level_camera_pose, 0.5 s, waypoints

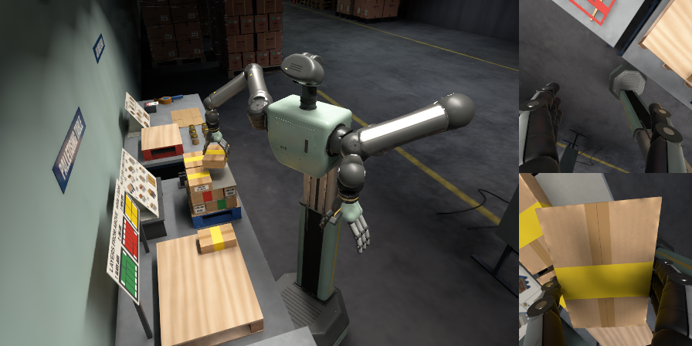R -288 961 1690, 0 100 0, 99 0 -11, 123, tips 0 -74 145, 23 67 146, 0 68 147, -23 67 146. L 243 753 774, 0 100 0, -73 0 68, 126, tips 0 76 145, 23 -74 147, 0 -74 147, -23 -74 147. Base. Camera 1364, -2 55 84, 100 3 0
R428740673500600500599500489123t500500500i500500500m500500500r500500500 L561688444500600500427500568126t500500500i500500500m500500500r500500500 B500500500

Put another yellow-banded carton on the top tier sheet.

R428750704500600500597500524108t500516505i500490502m500492502r500491502
